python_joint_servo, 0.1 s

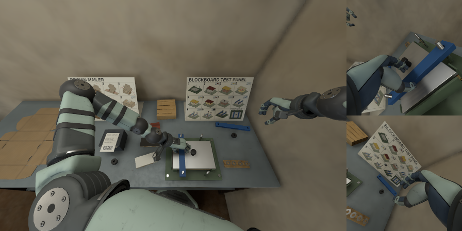R joints 157 50 44 120 56 -9 -33, 475 -235 345, -1 0 -100, 98 18 -1, 33, tips 13 16 105, 20 62 105, 5 62 106, -8 34 55. L joints 105 41 38 132 0 16 -97, 348 43 98, 5 -18 -98, -31 93 -19, 38, tips 12 -13 104, 19 -62 105, 6 -63 105, -8 -37 46. Torso joints 821. Base. Head 17 53. Camera 126 21 697, 58 18 -80, 29 -96 0
right.servo_j([2.733, 0.868, 0.768, 2.089, 0.983, -0.161, -0.584])
right.gripper.move(0.033)
right.move_thumb(0.013, 0.016, 0.105)
right.move_index(0.020, 0.062, 0.105)
right.move_middle(0.005, 0.062, 0.106)
right.move_ring(-0.008, 0.034, 0.055)
left.servo_j([1.839, 0.724, 0.667, 2.299, 0.002, 0.275, -1.698])
left.gripper.move(0.038)
left.move_thumb(0.012, -0.013, 0.104)
left.move_index(0.019, -0.062, 0.105)
left.move_middle(0.006, -0.063, 0.105)
left.move_ring(-0.008, -0.037, 0.046)
torso.move(0.821)
base.move(0.000, 0.000, 0.000)
head.move(0.297, 0.919)

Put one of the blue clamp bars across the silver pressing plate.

right.servo_j([2.734, 0.869, 0.768, 2.092, 0.984, -0.160, -0.583])
right.gripper.move(0.034)
left.servo_j([1.993, 0.777, 0.676, 2.379, 0.093, 0.281, -1.547])
left.gripper.move(0.036)
left.move_thumb(0.012, -0.014, 0.104)
left.move_middle(0.006, -0.064, 0.105)
left.move_ring(-0.008, -0.035, 0.050)
